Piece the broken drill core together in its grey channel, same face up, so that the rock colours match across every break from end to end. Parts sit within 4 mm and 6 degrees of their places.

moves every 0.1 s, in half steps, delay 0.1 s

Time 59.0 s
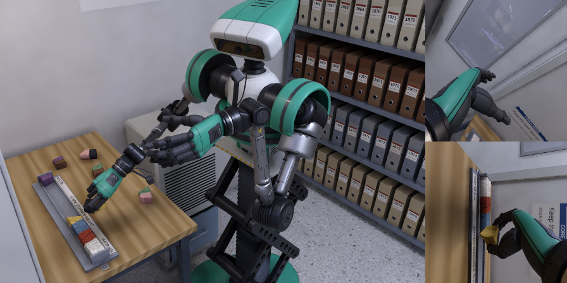C530 R393710506430571507480489403041t516518624i524574626m506573625r490543556l478541551e457681607 L468600434403513520519491598096t515512623i521394624m504394625r487393622l472396602e539675456

R460502500500542500500
R460502500502542499500
R460502500502542499500
R460502500500542500500
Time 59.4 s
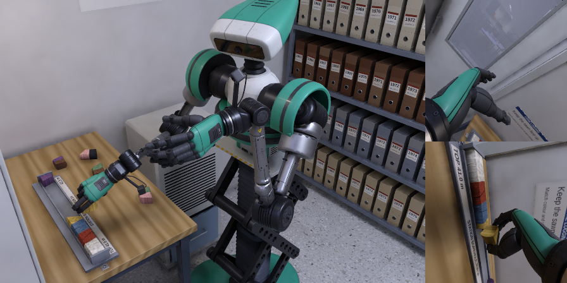C530 R385710507435571527453490412041t516518624i524574626m506573625r490543556l478541551e459686594 L468600434403513520519491598096t515512623i521394624m504394625r487393622l472396602e539675456

R460504500500542500500t500523495i498486497l500501500
R460502500500542500500
R462502501500538500500
R468502502501532502500
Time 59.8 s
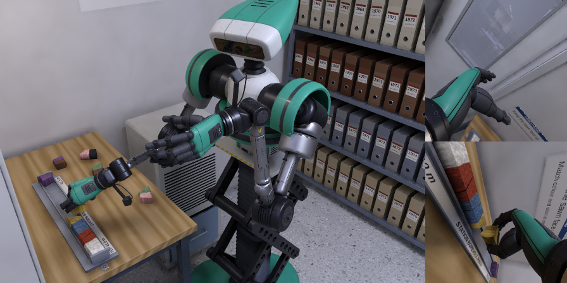C530 R378711508445571544430490429041t515518624i524574626m506573625r490543556l478542551e458687580 L468600434403513520519491598096t515512623i521394624m504394625r487393622l472396602e539675456

R475502502501524502500
R484500501500518500500
R493498500500510500500
R497498499
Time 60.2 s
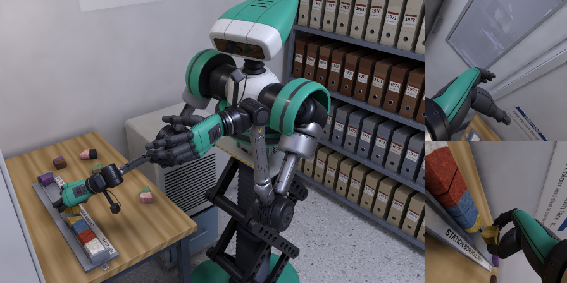C530 R374712508452571551421490439041t515518624i524574626m506573625r490543556l478542551e457685573 L468600434403513520519491598096t515512623i521394624m504394625r487393622l472396602e539675456

R500498500
hold
hold
R502510499
R502520499502502499500
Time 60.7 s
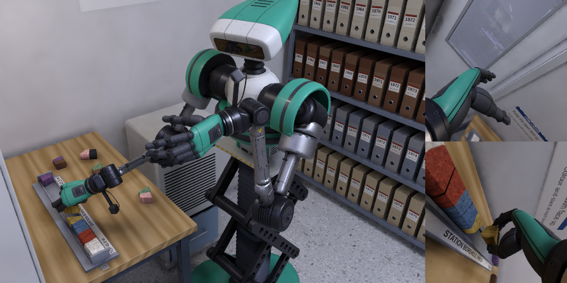C530 R374712508451571551421490439041t515518624i524574626m506573625r490543556l478542551e457685573 L468600434403513520519491598096t515512623i521394624m504394625r487393622l472396602e539675456

R503530498
R502532496
R504530495
R504522495
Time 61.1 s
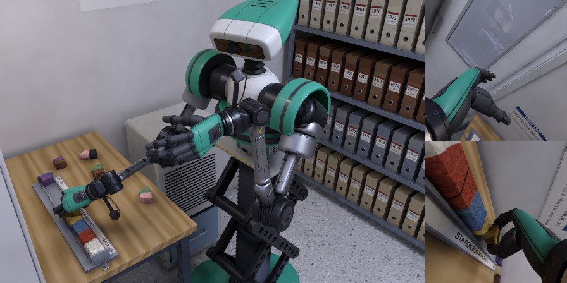C530 R374719508452571552421491440041t515518624i524574626m506573625r490543556l478542551e458685572 L468600434403513520519491598096t515512623i521394624m504394625r487393622l472396602e539675456

R502514496
R503512498
R502506499
R502504499
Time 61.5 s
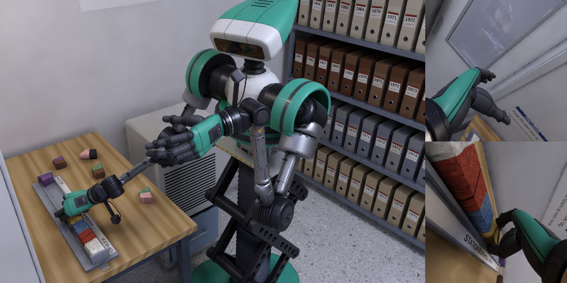C530 R375721507452571552421491440041t515518624i524574626m506573625r490543556l478542551e459686571 L468600434403513520519491598096t515512623i521394624m504394625r487393622l472396602e539675456

hold
hold
Rt502518497i499490498m500492498
Rt501506499i500497499m500497499
Rt500499500i500501500m500501500
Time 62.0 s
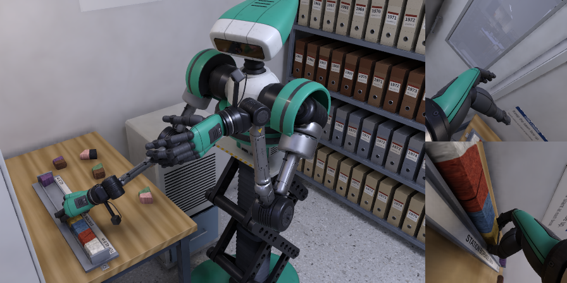C530 R375721507452571552421491440042t515517624i524574626m506573625r490543556l478542551e459686571 L468600434403513520519491598096t515512623i521394624m504394625r487393622l472396602e539675456

Rt500499500i500502500
Rt500499500i500502500m500502500
Rt500499500i500502500m500502500
Rm500502500
hold
Rt500501500r500498502l500499502
Rr500499504l500499503
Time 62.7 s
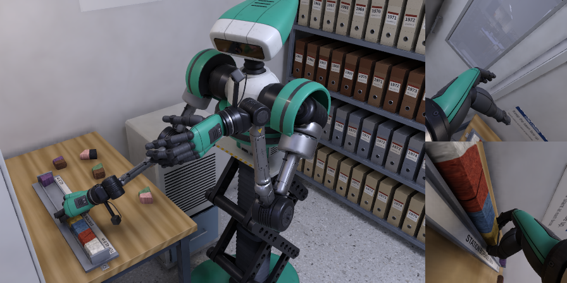C530 R375721507452571552421491440048t515514624i524577626m506577625r490543556l478542551e459686571 L468600434403513520519491598096t515512623i521394624m504394625r487393622l472396602e539675456

Rr500497504l501498506
Rt500501500r500497504
Rr500498503l501499503e488494508
Rr500500502e470486517
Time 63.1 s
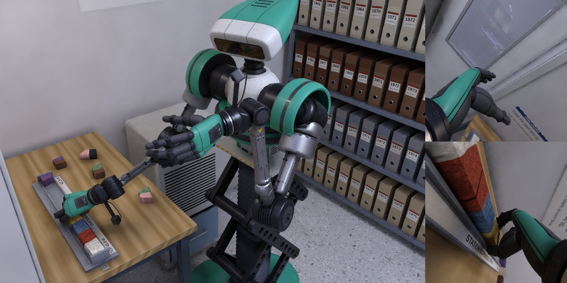C530 R375721507452571552421491440047t515515624i524577626m506577625r490539562l479540557e458685571 L468600434403513520519491598096t515512623i521394624m504394625r487393622l472396602e539675456

R500500500l500500501e456478521
Rr500501501e454472520
Rt500501500r500501501e456470517
R500498500500500500500t500498500i500503500m500503500r500501501e459468514
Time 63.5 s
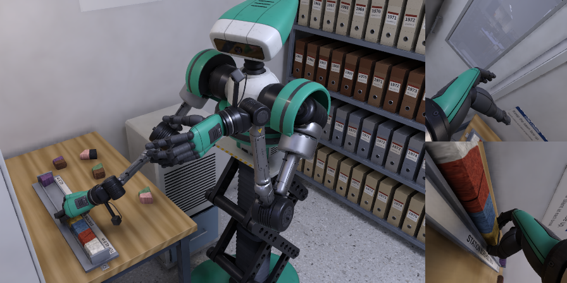C530 R375721507452570552421490440047t515515624i524577626m506577625r490540563l478540558e450680575 L468600434403513520519491598096t515512623i521394624m504394625r487393622l472396602e539675456

R502488499t500492500i500508500m500509500r500500502l501499501e470476512
R501472502t500488500i500510500m500511500r500500502
R500450507500498500500t500492500r500500502l500500501
R499434520500494500500l500500501
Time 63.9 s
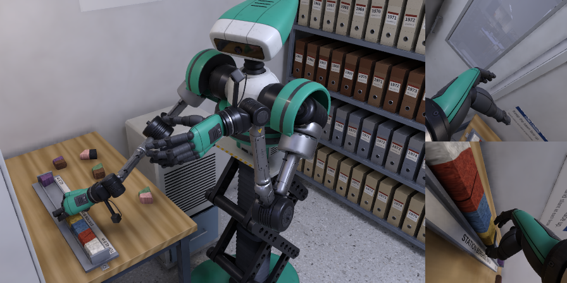C530 R375718507452570552421490440065t515506625i524586626m506586625r490540565l479539559e446677577 L468600434403513520519491598096t515512623i521394624m504394625r487393622l472396602e539675456

R497436554500486500500
R497452590500478500500
R496474615500470500500
R494488620500468500500
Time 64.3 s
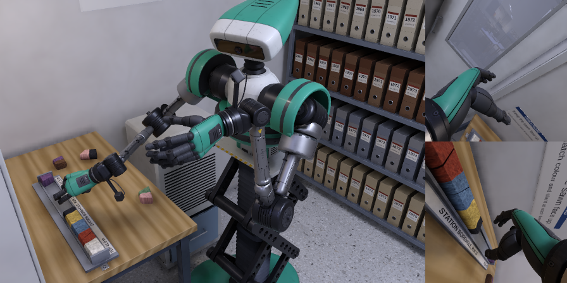C530 R374707522445570545430490429068t515505624i524588626m506588625r490540566l479539560e443673599 L468600434403513520519491598096t515512623i521394624m504394625r487393622l472396602e539675456

R494500620500468500500e502414658
R496504619500468500500
R496508619500468500500
R495510618499470498500
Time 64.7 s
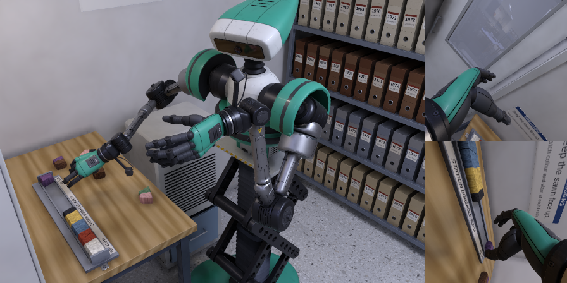C530 R373707543437570533445489417068t515505624i524588626m506588625r490540566l479539560e444659623 L468600434403513520519491598096t515512623i521394624m504394625r487393622l472396602e539675456

R492512617499470498500
R492512613500468500500
R495514606500470500500
R494512601499472498500
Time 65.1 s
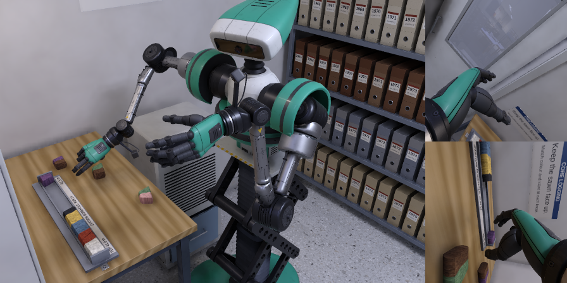C530 R372709568430570516467489406068t515505624i524588626m506588625r490540566l479539560e442616635 L468600434403513520519491598096t515512623i521394624m504394625r487393622l472396602e539675456

R493512600499476498500
R493512600499476498500
R495514599499476498500e503480498
R494516604500472500500e492486488
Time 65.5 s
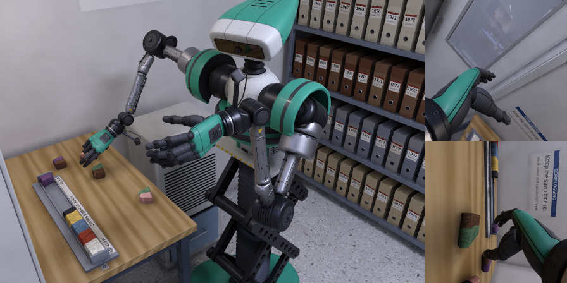C530 R370712588429570505483489402068t515505624i524588626m506588625r490540566l479539560e444608635 L468600434403513520519491598096t515512623i521394624m504394625r487393622l472396602e539675456

R495520606499470498500
R494518601499470498500
R495516589499474498500
R499512568499482498500
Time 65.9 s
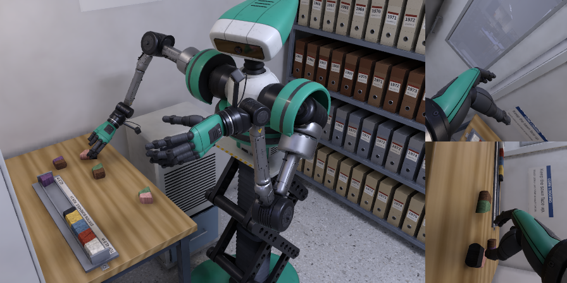C530 R369715608430571491502489401068t515505624i524588626m506588625r490540566l479539560e442610634 L468600434403513520519491598096t515512623i521394624m504394625r487393622l472396602e539675456

R500510548500488500500
R499504524
hold
R500498500502500499500
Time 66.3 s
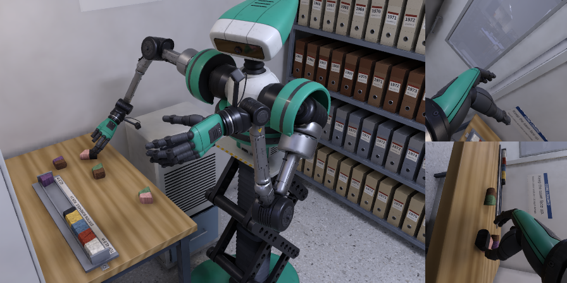C530 R369716614431571487508489401068t515505624i524588626m506588625r490540566l479539560e442613634 L468600434403513520519491598096t515512623i521394624m504394625r487393622l472396602e539675456

hold
R500500500500500500500
hold
hold
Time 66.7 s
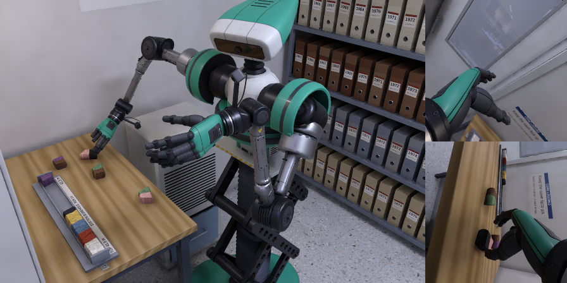C530 R369716614431571487508489401068t515505624i524588626m506588625r490540566l479539560e442613634 L468600434403513520519491598096t515512623i521394624m504394625r487393622l472396602e539675456

R491504504
R481512508503502501500t500503500i500498500m500498500
R473520506t501506500m500497500
R471524502t500502500m500498500
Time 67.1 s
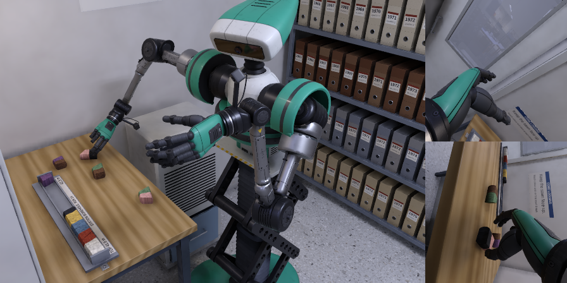C530 R366719615431571488507490401064t515507624i524586626m506587625r490540566l479539560e442617635 L468600434403513520519491598096t515512623i521394624m504394625r487393622l472396602e539675456

R472526501t500506500i500494500m500494500
R478524500t500510500i500489500m500489500
R487516499t500511500i500488500m500488500
R494508499t500511500i500488500m500488500
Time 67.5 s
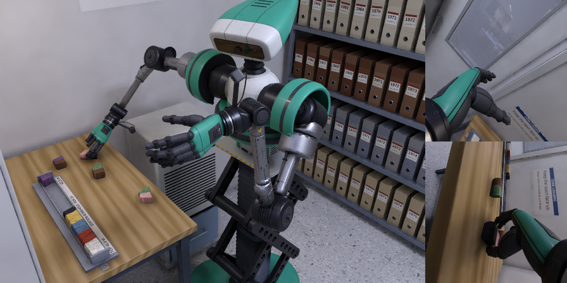C530 R362723615431571488507490401045t515516625i524577626m506576625r490540566l479539560e444626637 L468600434403513520519491598096t515512623i521394624m504394625r487393622l472396602e539675456

R497504499t500498500i500494500m500488500
Rt501504499i499498499m500499499
Rt502515497i499495498m500498498r500500498l500500498
Rt503526495i499492498m500495497r500500497l501500497
